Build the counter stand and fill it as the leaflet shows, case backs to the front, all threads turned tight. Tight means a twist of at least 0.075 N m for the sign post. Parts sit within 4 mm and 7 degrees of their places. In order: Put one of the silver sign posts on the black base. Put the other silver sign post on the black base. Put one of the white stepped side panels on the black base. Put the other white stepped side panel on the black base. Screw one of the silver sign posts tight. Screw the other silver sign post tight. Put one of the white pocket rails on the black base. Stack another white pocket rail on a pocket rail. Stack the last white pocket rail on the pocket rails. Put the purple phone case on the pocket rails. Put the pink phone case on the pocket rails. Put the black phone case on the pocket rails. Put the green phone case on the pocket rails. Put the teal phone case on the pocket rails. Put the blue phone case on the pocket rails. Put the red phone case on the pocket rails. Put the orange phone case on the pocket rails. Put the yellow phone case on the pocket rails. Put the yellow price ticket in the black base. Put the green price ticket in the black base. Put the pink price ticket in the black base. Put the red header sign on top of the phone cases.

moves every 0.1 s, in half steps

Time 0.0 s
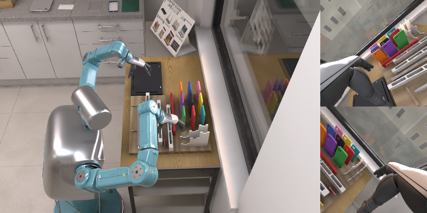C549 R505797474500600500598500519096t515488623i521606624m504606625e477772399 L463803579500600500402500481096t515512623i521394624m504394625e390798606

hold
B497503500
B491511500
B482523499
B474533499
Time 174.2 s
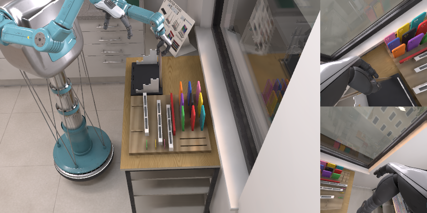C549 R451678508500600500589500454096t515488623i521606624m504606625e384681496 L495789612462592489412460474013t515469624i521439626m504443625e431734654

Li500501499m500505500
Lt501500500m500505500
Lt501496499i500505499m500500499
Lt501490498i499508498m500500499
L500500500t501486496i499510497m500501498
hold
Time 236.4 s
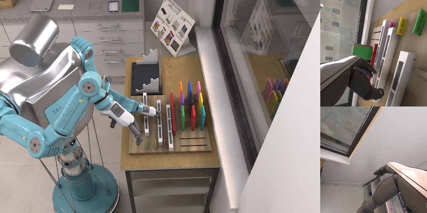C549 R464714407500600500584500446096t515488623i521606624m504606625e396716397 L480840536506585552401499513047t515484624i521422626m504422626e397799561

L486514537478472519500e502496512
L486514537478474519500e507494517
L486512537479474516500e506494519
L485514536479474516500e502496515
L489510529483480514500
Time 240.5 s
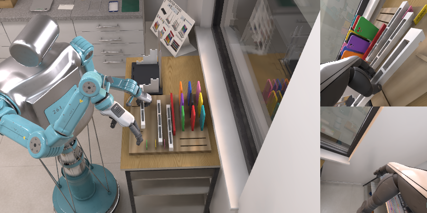C549 R464714407500600500584500446096t515488623i521606624m504606625e396716397 L466836552478593529403481487017t515472624i521440625m504439625e389795570

L452480586501500493500
L470494606500500491500
L478500613500500488500e433438560
L481500614502498487500e440436552
L479500615500498488500
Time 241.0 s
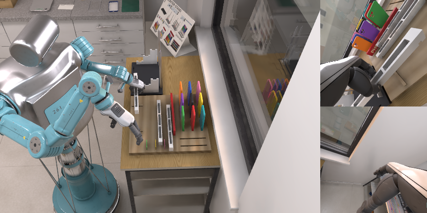C549 R464714408500600500584500446096t515488623i521606624m504606625e396716397 L457833578486595529401490487017t515472624i521440625m504439625e371781585

L481500614500500488500
L482500615503500489500
L486502615503500489500e471458518
L492506614500500488500e481472511
L499510613500500488500e496486509
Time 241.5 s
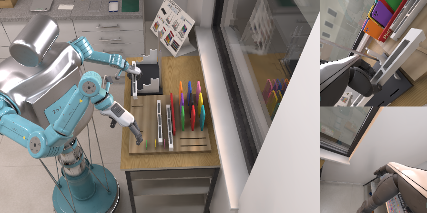C549 R464714408500600500584500446096t515488623i521606624m504606625e396716397 L453834605495595530401499487017t515472624i521440625m504439625e362768592

L508514612500498488500e511500508
L516518608503498489500e527504515
L521522603503500489500e539494529
L516528578502500492500
L508534544
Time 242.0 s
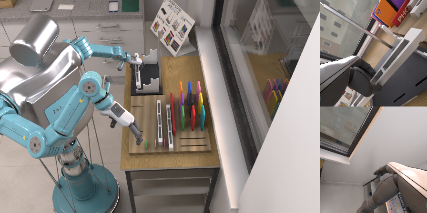C549 R464714408500600500584500446096t515488623i521606624m504606625e396716397 L457840635504595531401509486017t515472624i521440625m504439625e368766597

L504530511
L500516500500500500500
hold
hold
hold
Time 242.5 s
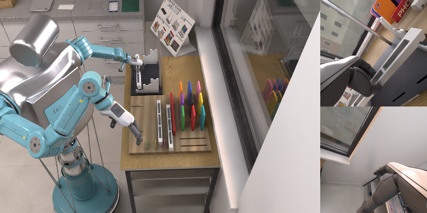C549 R464714408500600500584500446096t515488623i521606624m504606625e396716397 L457844637505595531401510486017t515472624i521440625m504439625e371768598

hold
hold
hold
L508510498501506493500
L514522497499510487500
L511526499500508491500
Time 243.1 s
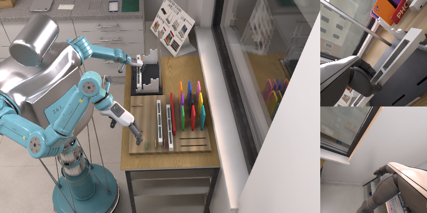C549 R464714407500600500584500446096t515488623i521606624m504606625e396716397 L459846636511595530402514490017t515472624i521440625m504439625e372768598

L502524499
L499514498
R499500498
hold
hold
